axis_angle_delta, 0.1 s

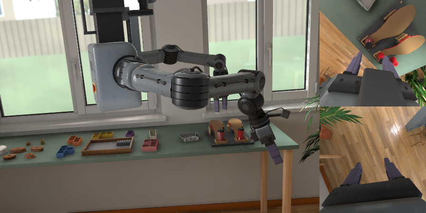R 463 -484 218, 34 -20 -92, -49 -87 0, 65. L 646 266 198, 0 0 -100, 91 41 0, 62. Base. Camera -173 -1316 655, 26 94 -23, 96 -29 -8

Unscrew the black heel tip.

right position: 0.0 0.0 -1.9
left position: 0.0 0.0 -1.9
base: 0.0 0.0 0.0
